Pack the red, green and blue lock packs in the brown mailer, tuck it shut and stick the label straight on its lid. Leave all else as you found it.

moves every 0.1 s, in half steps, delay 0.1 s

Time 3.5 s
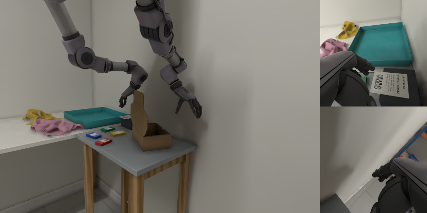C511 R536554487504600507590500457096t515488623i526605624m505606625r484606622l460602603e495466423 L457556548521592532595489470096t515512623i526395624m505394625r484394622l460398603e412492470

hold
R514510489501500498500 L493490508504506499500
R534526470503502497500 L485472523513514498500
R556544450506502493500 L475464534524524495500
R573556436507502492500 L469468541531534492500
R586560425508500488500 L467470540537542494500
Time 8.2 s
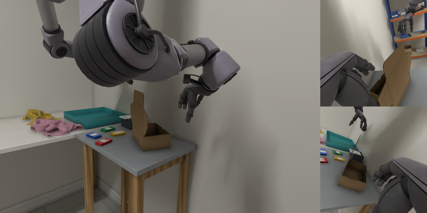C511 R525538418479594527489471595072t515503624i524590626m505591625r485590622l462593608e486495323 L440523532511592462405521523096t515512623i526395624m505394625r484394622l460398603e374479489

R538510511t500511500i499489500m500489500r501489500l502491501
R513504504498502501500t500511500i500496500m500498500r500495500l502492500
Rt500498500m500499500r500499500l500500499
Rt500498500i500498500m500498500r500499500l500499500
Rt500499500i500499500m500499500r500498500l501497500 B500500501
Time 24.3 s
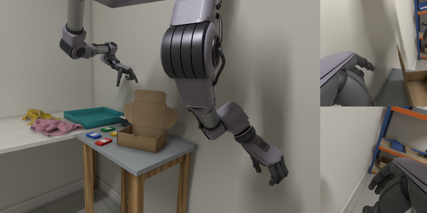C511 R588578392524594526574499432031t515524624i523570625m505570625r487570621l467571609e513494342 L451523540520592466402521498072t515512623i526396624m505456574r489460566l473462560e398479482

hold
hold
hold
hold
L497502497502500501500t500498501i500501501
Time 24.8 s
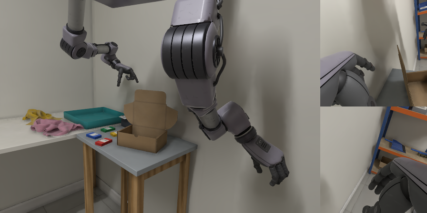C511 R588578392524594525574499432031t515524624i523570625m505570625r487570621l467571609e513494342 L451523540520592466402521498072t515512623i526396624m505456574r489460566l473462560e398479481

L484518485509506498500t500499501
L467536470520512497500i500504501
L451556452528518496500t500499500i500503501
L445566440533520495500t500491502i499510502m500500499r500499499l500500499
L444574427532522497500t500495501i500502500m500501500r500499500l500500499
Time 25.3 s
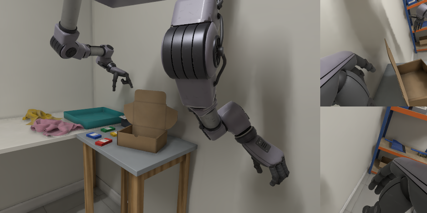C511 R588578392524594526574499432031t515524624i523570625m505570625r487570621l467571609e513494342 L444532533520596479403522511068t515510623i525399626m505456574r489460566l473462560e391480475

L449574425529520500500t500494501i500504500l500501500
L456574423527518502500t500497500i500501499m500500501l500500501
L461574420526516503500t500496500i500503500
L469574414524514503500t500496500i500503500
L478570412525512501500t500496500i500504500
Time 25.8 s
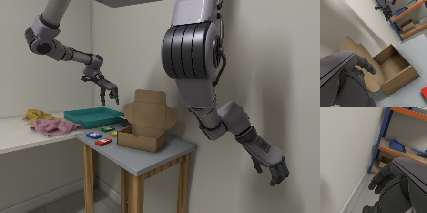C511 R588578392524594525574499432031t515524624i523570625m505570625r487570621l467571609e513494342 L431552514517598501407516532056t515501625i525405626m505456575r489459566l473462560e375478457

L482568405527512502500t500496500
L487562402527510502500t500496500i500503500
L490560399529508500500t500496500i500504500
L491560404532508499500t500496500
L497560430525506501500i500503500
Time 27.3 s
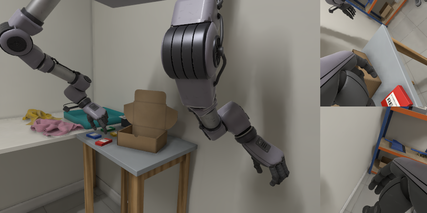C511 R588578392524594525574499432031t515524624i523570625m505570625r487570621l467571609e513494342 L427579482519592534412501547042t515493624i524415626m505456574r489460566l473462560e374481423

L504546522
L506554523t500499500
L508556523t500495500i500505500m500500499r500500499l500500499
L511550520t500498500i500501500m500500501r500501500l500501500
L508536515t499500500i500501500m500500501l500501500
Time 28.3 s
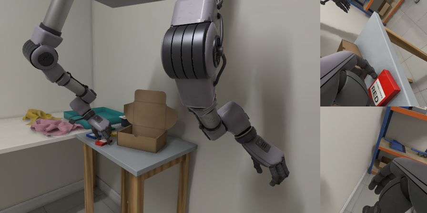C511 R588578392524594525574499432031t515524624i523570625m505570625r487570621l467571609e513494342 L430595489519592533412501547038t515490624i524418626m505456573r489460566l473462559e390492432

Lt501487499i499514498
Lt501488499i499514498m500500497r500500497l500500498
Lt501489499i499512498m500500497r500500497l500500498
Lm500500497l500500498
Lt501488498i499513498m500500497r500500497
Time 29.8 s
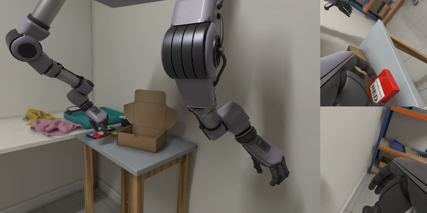C511 R588578392524594526574499432031t515524624i523570625m505570625r487570621l467571609e513494342 L428581485518592535412499548026t514481624i523426625m505455563r488458556l472460551e379486426

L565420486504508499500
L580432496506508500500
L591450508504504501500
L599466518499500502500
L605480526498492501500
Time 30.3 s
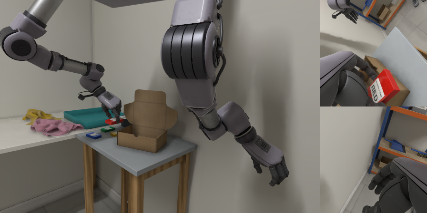C511 R588578391524594525574499432031t515524624i523570625m505570625r487570621l467571609e513494342 L448563483519591537415496553025t514481624i523427625m505455563r488458556l472460551e381486416

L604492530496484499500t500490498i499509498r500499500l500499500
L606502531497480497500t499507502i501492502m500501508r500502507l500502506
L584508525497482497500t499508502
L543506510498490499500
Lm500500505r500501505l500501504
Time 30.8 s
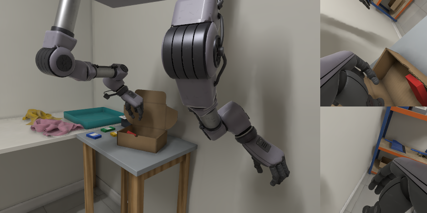C511 R588578392525594525574499432031t515524624i523570625m505570625r487570621l467571609e513494342 L473563490515592537409499541018t515476624i522431625m505456571r489460562l473462557e415499413

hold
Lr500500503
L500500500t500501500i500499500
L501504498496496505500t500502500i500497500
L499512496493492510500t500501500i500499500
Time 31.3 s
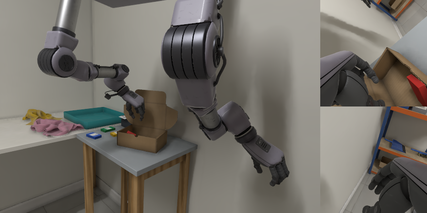C511 R588578392524594525574499432031t515524624i523570625m505570625r487570621l467571609e513494342 L472563490515592537409498541020t515478624i523430625m505456574r489460566l473463559e415499413

L500518492489488518500t500504500i500496500
L499524489485482523500t500502500i500499500
L499526489482480526500t500505500i500496500
L497528489481480528500t500501500i500499500
L498528491484480527500t500504500i500496500
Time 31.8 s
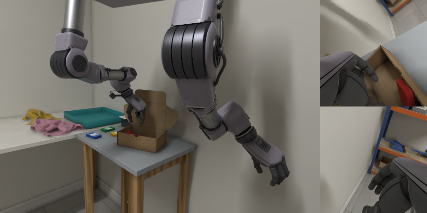C511 R588578392524594525574499432031t515524624i523570625m505570625r487570621l467571609e513494342 L471569487493597525405486528026t515482624i523425625m505456574r489460566l473463559e425500412

L499528489484480527500t500501500i500499500
L498524491484484525500t500504500i500496500
L500518494488488519500t500507500i500494500
L499512496492492512500t500509500i501492500
hold
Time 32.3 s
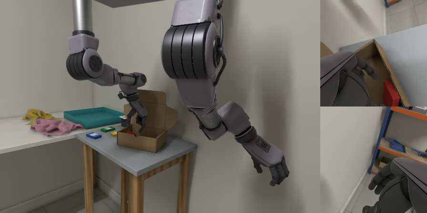C511 R588578392524594525574499432031t515524624i523570625m505570625r487570621l467571609e513494342 L470575484470595509407469517034t515487624i524420625m505456574r489460566l473463559e437501415

hold
hold
L496514501
L489530501t500499500
L484542504
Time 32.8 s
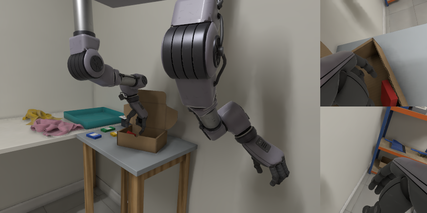C511 R588578392524594525574499432031t515524624i523570625m505570625r487570621l467571609e513494342 L468578485469595509407468517042t515493624i524415625m505456574r489460566l473463559e437501416

L484546504t500498500i500502500
L486540504t501497500i500504500
L491526502t500492500i499509500m500500498r500500498l500499499
L498512501t500499500i500501500m500500501r500501500l500500501
Li500498500m500500501r500500501l500500501
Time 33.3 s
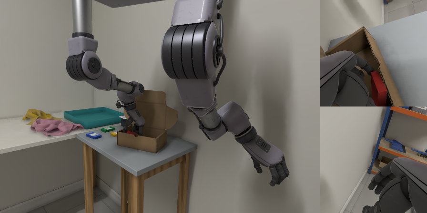C511 R588578392524594525574499432031t515524624i523570625m505570625r487570621l467571609e513494342 L466586485469595509407468517034t515487624i523421625m505456573r489460565l473462559e434502419

Lr500500501l500500501
Lt500501500i500503500
Lt500496500i499507500
Lt500492500i499511500
Lt500489500i499505500
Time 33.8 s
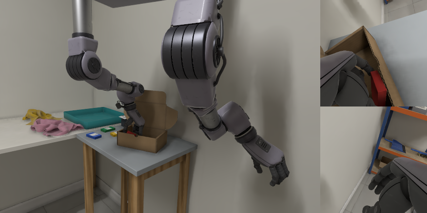C511 R588578392524594525574499432031t515524624i523570625m505570625r487570621l467571609e513494342 L466587485469595509407468517031t515486624i523425625m505456575r489460566l473462560e434502419

Li499504500
Lt501500500
Lt501496499i499509498m500500498r500500498l500500498
Lt501491498i499514497m500500497r500500497
Lt501488498i499512497l500500497
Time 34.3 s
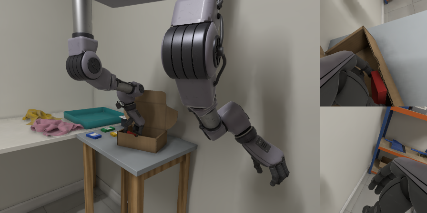C511 R588578392524594525574499432031t515524624i523570625m505570625r487570621l467571609e513494342 L466587485469595509407468517028t515485624i523427625m505456574r489460565l473462559e434502419

Lt501486498i499512498m500500497r500500497
Lm500500497r500500497l500500498
Lm500500497l500500498
Lt503487498i499513497m500500497r500500497l500500498
hold
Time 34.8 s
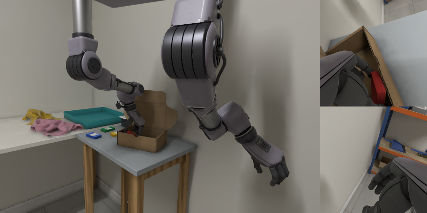C511 R588578392524594525574499432031t515524624i523570625m505570625r487570621l467571609e513494342 L466587485469595509407468517026t514484624i523428626m505456568r489460560l473462555e434502419

L506496508506502495500m500500497r500499497l500499498
L513492514510506488500
L518492518516512482500m500500497r500499498l500499498
L522494517519514476500
L524498511522514475500
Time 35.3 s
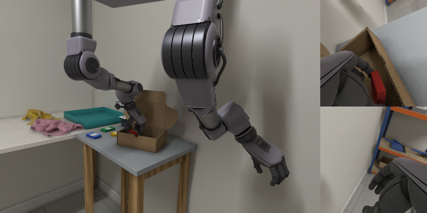C511 R588578392524594525574499432031t515524624i523570625m505570625r487570621l467571609e513494342 L469585489479596519405475520026t514484624i523428625m505456565r488459557l473461553e433502419

L523504507522514475500m500499498r500499499l500499498
L525506507522516475500
L525506507522516475500
L523506507522516475500
L522508504519514476500
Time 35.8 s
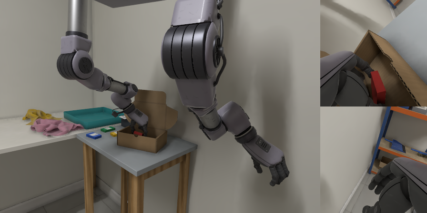C511 R588578392524594525574499432031t515524624i523570625m505570625r487570621l467571609e513494342 L477586492504592538405492530027t514484624i523428625m505455563r488458556l472460551e428501417

L516512503516510482500
L510516501510506488500
L503520497504504495500
L499522496
L496522493
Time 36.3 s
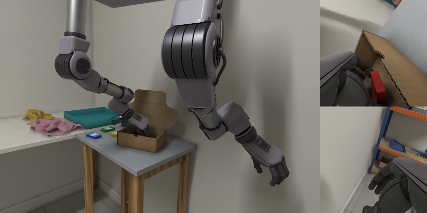C511 R588578392524594525574499432031t515524624i523570625m505570625r487570621l467571609e513494342 L480591492518587546407500537027t514484624i523428625m505455563r488458556l472460551e425502419

L496520493
L498516493
L499512496
hold
hold
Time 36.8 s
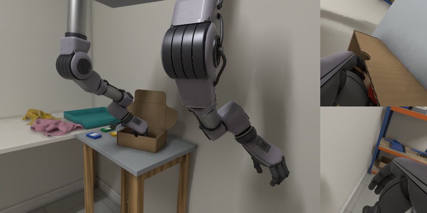C511 R588578392524594525574499432031t515524624i523570625m505570625r487570621l467571609e513494342 L480594491518587546407500537027t514484624i523428625m505455563r488458556l472460551e425502420

hold
L500502500t501493500i499506499
Lt501500500i500501500
Lt500501500i500499500
hold
Lt500500499i500498500
Li500498500
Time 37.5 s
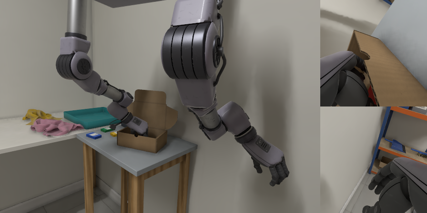C511 R588578392524594525574499432031t515524624i523570625m505570625r487570621l467571609e513494342 L479594491518587546407500537030t514486624i523428625m505455563r488458556l472460551e425502420

Lt500504500i501493500m500500501
Lt500505500i501488500m500501505r500501505l500501504
Lt501505501i501487500m500501506l501502506
Lt501501500i501489500m500500506r500500506l501502507
Lt501498500i501492500m500500506r500501505
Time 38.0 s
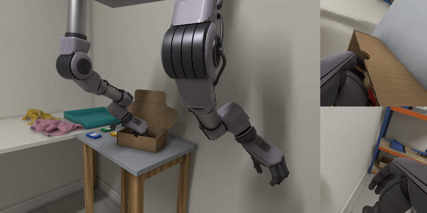C511 R588578392524594526574499432031t515524624i523570625m505570625r487570621l467571609e513494342 L479594491518587546407500537038t514491624i523420625m505456567r488459560l473461554e425502420

Lt500497500m500500505r500501505l500500503
Li500496501m500500504
Lm500500502
L501502498i500498501
Li500499500
hold
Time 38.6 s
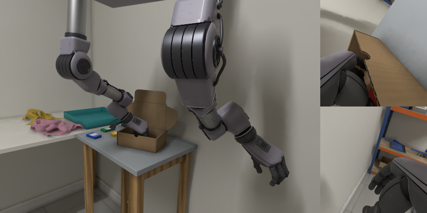C511 R588578392524594525574499432031t515524624i523570625m505570625r487570621l467571609e513494342 L479594491518587546407500537038t515489624i524416626m505456574r489460566l473462559e425502420

Li500499500
L500486500i500500501
L500456500500498500500i500501500
L489424503498494499500i500503499
L470402504494486498500i500503499
L443404504488474499500t500501500i500500499
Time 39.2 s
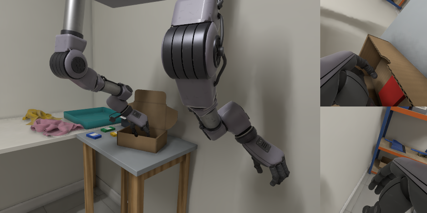C511 R588578392524594525574499432031t515524624i523570625m505570625r487570621l467571609e513494342 L478583491517587546406501534037t515489624i524418626m505456574r489460566l473462559e423501415

L418420503482460497500i500499500
L399442510478450496500t500504500i500496500
L390464520474444497500t500506500i500495500
L389476536475444501500t500503500i500498500
L391482552475448507500t500505500i500496500
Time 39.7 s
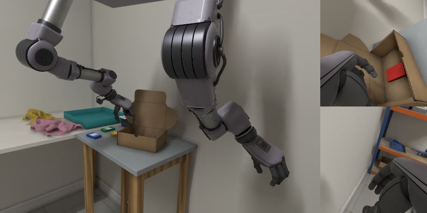C511 R588578392524594526574499432031t515524624i523570625m505570625r487570621l467571609e513494342 L454567494503595532400505493043t515493624i524414625m505456574r489460566l473462559e401494409

L401486569480450511500t500502500i500498500
L410492586485448510500t500505500i500495500
L425500599491446508500t500501500i500499500
L443510610499446504500t500504500i500496500
L460522615504448501500t500502500i500498500
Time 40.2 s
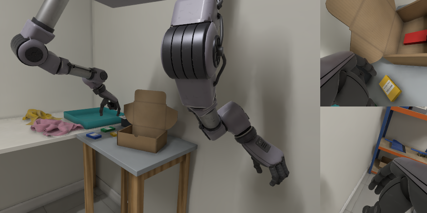C511 R588578392524594526574499432031t515524624i523570625m505570625r487570621l467571609e513494342 L428565517485598514417495444049t515497624i524410625m505456574r489460566l473462559e386490428

L477534616505452497500t500505500i500495500
L485546600506460495500t500507500i500493500
L492554571506472495500t500509500i501491500
L496548536504486499500
L500524515
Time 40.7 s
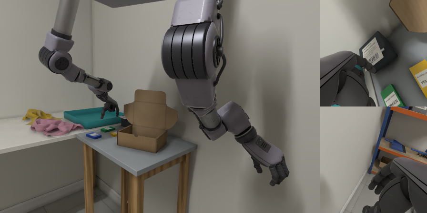C511 R588578392524594525574499432031t515524624i523570625m505570625r487570621l467571609e513494342 L424576539484598512438500422065t514508624i525399625m505456574r489460566l473462559e400496443

hold
L501502498500500500500
hold
hold
L495516503
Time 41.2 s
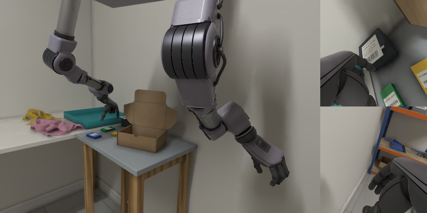C511 R588578392524594525574499432031t515524624i523570625m505570625r487570621l467571609e513494342 L424577540484598513438500421066t515509624i526399625m505456574r489460566l473462559e401497443

L491534504
L488548507
L488556507500498500500t501499500i500502500
L487558509
L490552507t500498500i500503500
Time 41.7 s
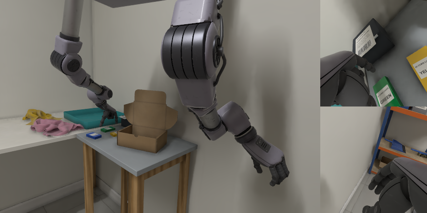C511 R588578392524594525574499432031t515524624i523570625m505570625r487570621l467571609e513494342 L421590541484598512439500421064t515507624i525400625m505456574r489460566l473462559e407497450

L494538505t500498501i500503501
L498524501t500493501i500508501m500500499r500500499
L498510499t500498500i500501500m500500501r500501500
L498502501
Lm500500501r500500501
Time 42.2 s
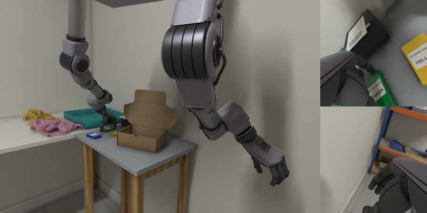C511 R588578392524594525574499432031t515524624i523570625m505570625r487570621l467571609e513494342 L420595542484598513439500421057t515503625i525405626m505456574r489460566l473462559e410497455

Lt500499500i500503500
Lt500494500i499507500
Lt500491500i500505500
Lt500496500i500505500
Lt500501500i500502500
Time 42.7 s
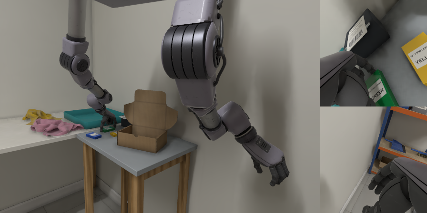C511 R588578392524594525574499432031t515524624i523570625m505570625r487570621l467571609e513494342 L420595542484598513439500421052t515499625i525408626m505456575r489460566l473462559e410497455

Lt500497501i499508501m500500499r500500499
Lt500490501i499511501m500500497r500500497l500500497
Lt501486501i499513500
Lm500500497r500500497
Lm500500497r500500497l500500498
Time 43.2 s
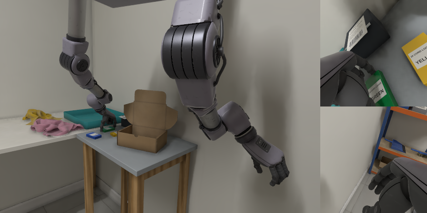C511 R588578392524594525574499432031t515524624i523570625m505570625r487570621l467571609e513494342 L420595542484598513439500421050t514499625i524411626m505456572r489460563l473462556e410497455

Lm500500497r500500497l500500498
Lm500500497r500500497l500500498
hold
L503488497500502500500t502487500m500500497r500499497l500499498
L507464492500504500500
